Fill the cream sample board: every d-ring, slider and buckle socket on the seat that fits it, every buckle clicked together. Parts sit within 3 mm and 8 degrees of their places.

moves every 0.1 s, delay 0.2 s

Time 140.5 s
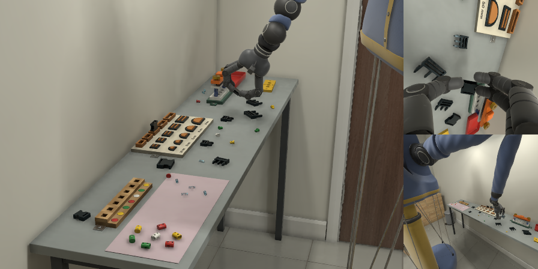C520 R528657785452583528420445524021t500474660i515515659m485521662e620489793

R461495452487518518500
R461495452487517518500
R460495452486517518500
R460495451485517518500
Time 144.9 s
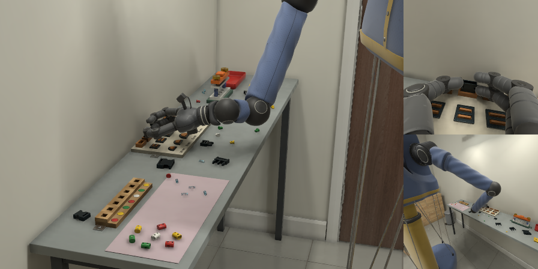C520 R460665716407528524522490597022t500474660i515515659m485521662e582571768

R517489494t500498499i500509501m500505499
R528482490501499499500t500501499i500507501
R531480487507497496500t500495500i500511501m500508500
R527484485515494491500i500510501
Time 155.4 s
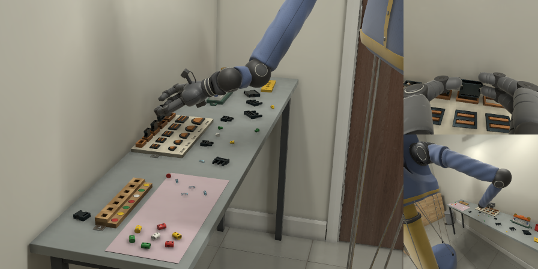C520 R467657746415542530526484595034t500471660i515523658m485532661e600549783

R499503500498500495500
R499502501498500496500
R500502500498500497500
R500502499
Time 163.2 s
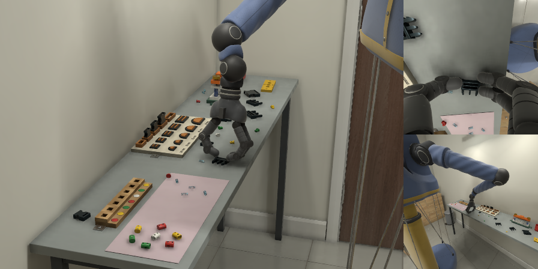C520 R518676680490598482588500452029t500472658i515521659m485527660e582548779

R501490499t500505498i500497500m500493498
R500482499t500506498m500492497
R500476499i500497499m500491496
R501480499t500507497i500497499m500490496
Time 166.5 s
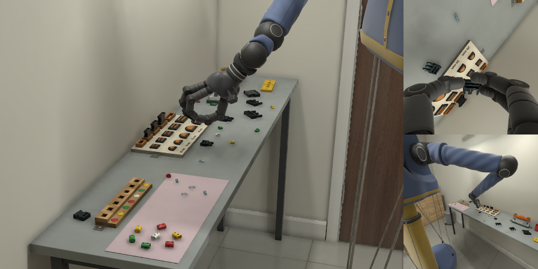C520 R494652704431572508430436469020t500476660i515509656m485529663e600533788

R484493517470531521500t500509496m500480491
R485493516469529522500m500480490
R485493516468527523500
R485493515467525524500
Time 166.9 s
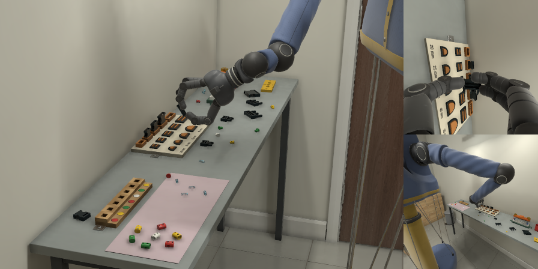C520 R487649712418556515452420536021t500476660i515509657m485528663e602543785

R485494515466523525500
R483495516465521526500
R480499516466518525500t500511494i500500499e502534484
R477504516470514522500
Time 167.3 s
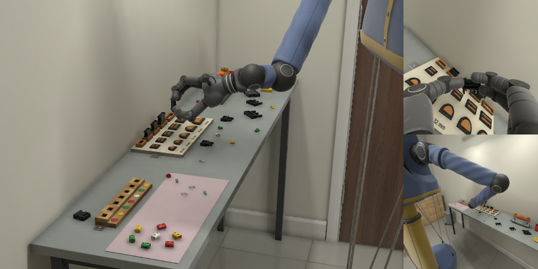C520 R479646719409536523499445583021t500475661i515509657m485528663e605556781

R474511514479509516500
R475516510488505509500
R482513506495502505500t500512493i500499500
R491507502m500480490
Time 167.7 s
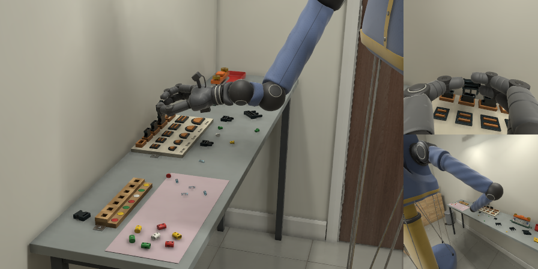C520 R468649726406520528525485596021t500475661i515509656m485528663e605570774

R497501500
R500499499
hold
Rt500512494m500481491
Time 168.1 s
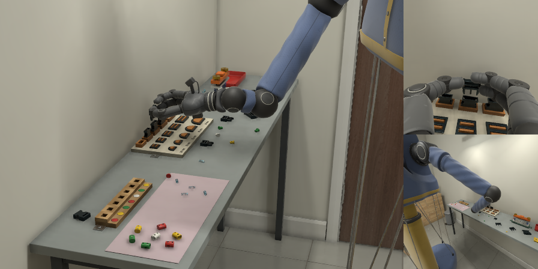C520 R464652728406518528526488596020t500475661i515509656m485528663e604575771

hold
R501500499
R502501500
R503502500
R503502500501501500500
R502502500t500511494i500501500m500482491
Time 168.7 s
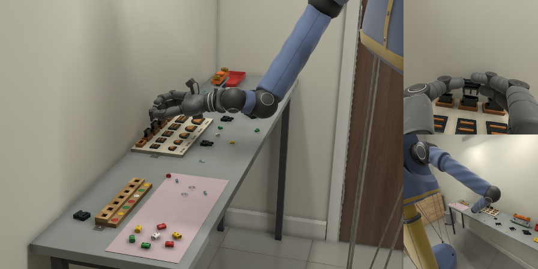C520 R464653728406518528526488596020t500475661i515508656m485528663e604575771

R501502499
R501501499500500501500
R501501498499500501500
R501501499497500501500m500481490
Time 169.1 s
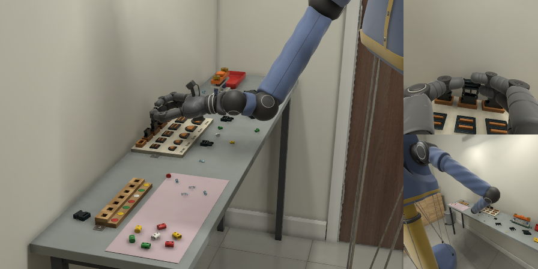C520 R465655728406518529527487595021t500475661i515509656m485528663e604577770

R501501501495500502500
R502501503494500502500e499495503
R502500502495500501500
hold
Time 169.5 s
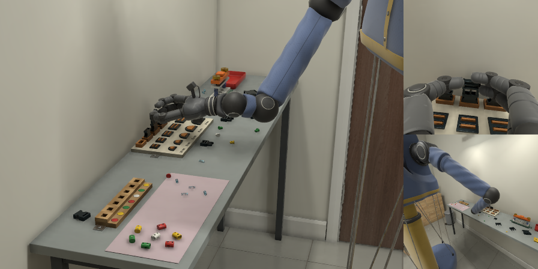C520 R465656728406518528527492596021t500475661i515509656m485528663e605577769

R501499499
hold
hold
R502500499
R502503499
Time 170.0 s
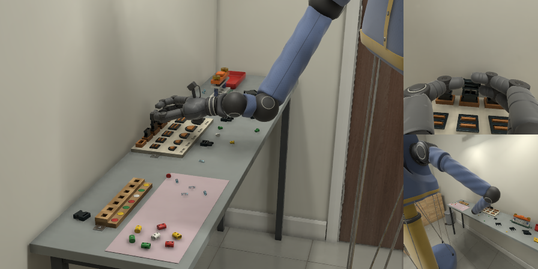C520 R465657729406518527527497596021t500475661i515509656m485528663e605576770

R501506499
R501507499
R501506499
R501504499
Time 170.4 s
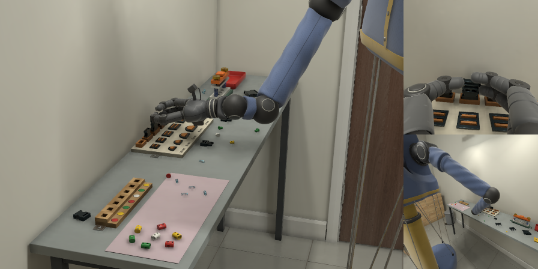C520 R465659729406518527527497596021t500475661i515509656m485528663e605577769

R501503499500500500500
hold
R501499499
R501497499
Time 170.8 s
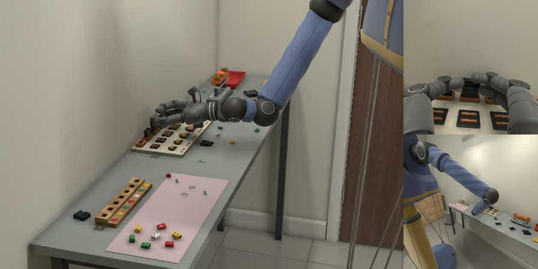C520 R465661729405518527527497596021t500475661i515509656m485528662e605579768

R501495499
R501493499
hold
hold
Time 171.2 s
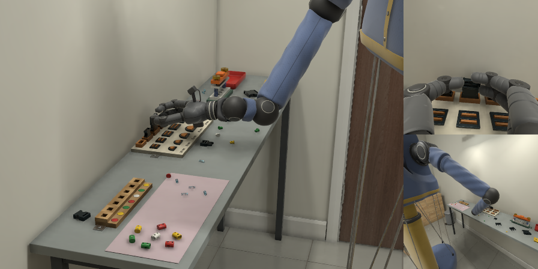C520 R465660729406518527527497596021t500475661i515509656m485528662e605578769

hold
R501499499t500509495i500499500m500485493
R501501499t500503499m500495498
R501502499t500499500i500501500m500501500
R501501499t500498500i500503500m500502500
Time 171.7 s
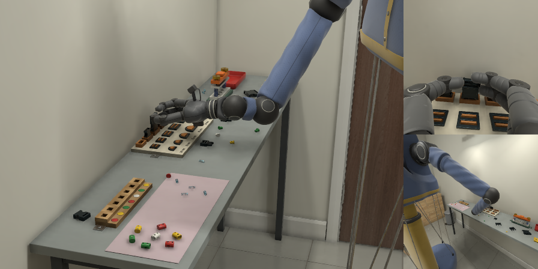C520 R465659729406518527527497596021t500475661i515509656m485528662e605578769

R501500499t500496500i500505500m500504500
R502499499t500494499i500512501m500507499
R505496498t500492499i500518503m500507499
R510492496t500495499i500516503m500502498
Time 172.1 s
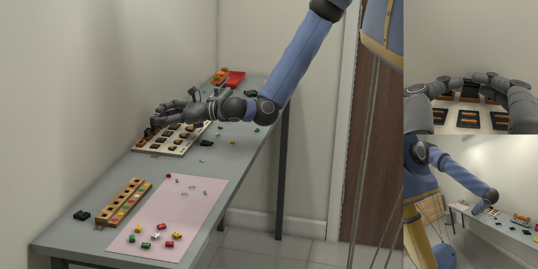C520 R465660729406518527527497596025t500473661i515511656m485529662e605579768

R522486494t500498499m500498499e506488509
R532481494503499498500t500495502i500512506m500503504
R536482503510497493500t500493506i500511508m500506507
R535487516516495488500i500509507
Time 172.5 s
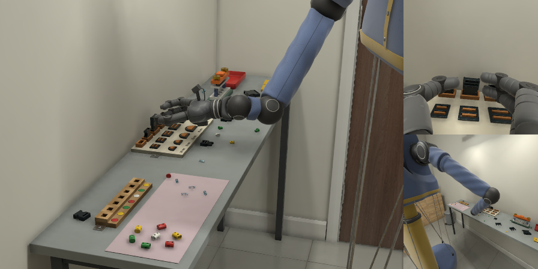C520 R470658728406518527527497596042t500467660i515528659m485534661e607576770

R532492529523492483500
R528498538528490479500
R526500542530487477500
R526500543529485476500
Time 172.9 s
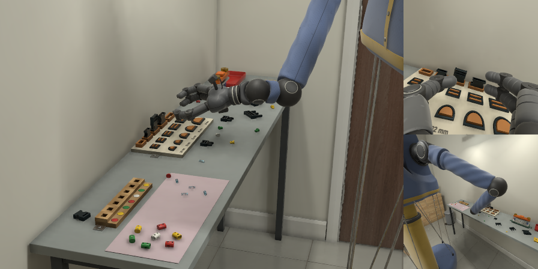C520 R485653734408528526517470594057t500460665i515539667m485540667e611558781

R528500544529483476500
R529500545529480475500t500499500
R529500547529477474500
R529500549528474474500
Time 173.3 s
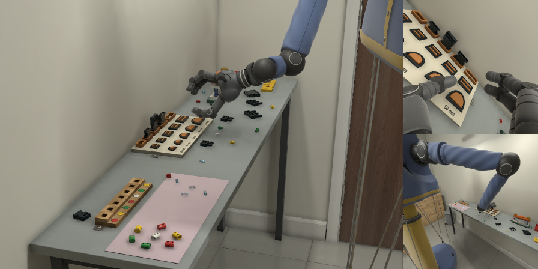C520 R496654754416548524481431570057t500460666i515539667m485540668e609527790

R529500549526472474500
R529500549524471475500
R530501549522469476500
R530501548521467476500
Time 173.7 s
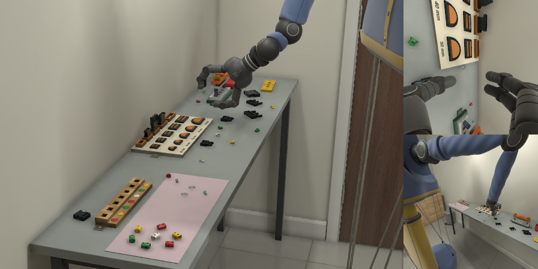C520 R509656775429568520435426520058t500459666i515539667m485540668e607498792

R529501548519466476500
R528501548516465477500
R528501548514463478500
R527501548512462480500
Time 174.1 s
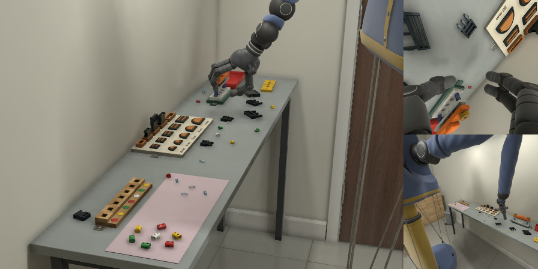C520 R522658797448584515419457460058t500459666i515539667m485540668e605481791

R529501548510460480500
R529502548508460480500
R527502546505461482500
R526502544503462484500
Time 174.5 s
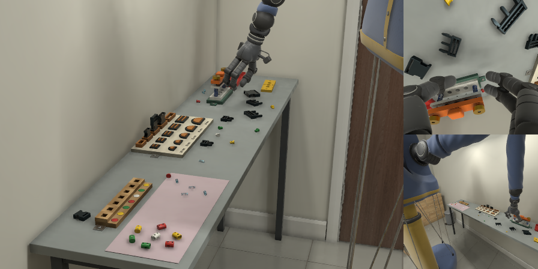C520 R535660819469595508450491414058t500459666i515539667m485540668e601476789

R524502540501465485500
R521503534500469487500
R517505525499477491500
R510507514500487495500
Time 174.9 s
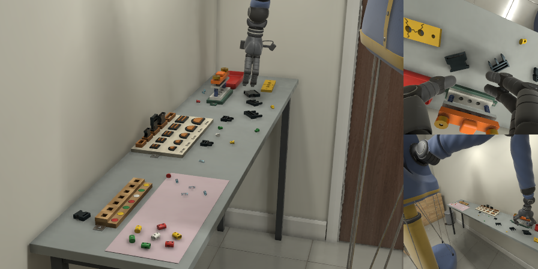C520 R546661840491600502506502400058t500459666i515539667m485540668e597482790

R505507504501495498500
hold
hold
R501498498500500500500
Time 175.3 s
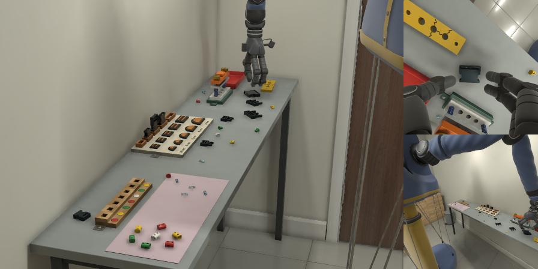C520 R551665847500600500529500404058t500459666i515539667m485540668e598491791

hold
hold
R500502498
R499507498501499501500
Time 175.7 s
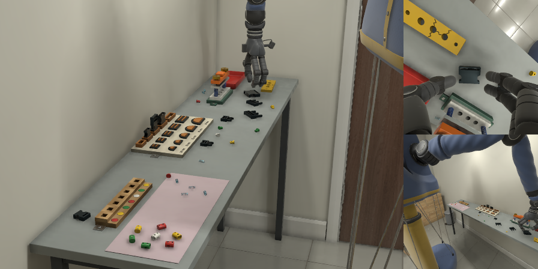C520 R551665847501600499529499404058t500459666i515539667m485540668e598492791

R499513499
R499517499
R501515498
R502509498t500502498i500498498m500498498
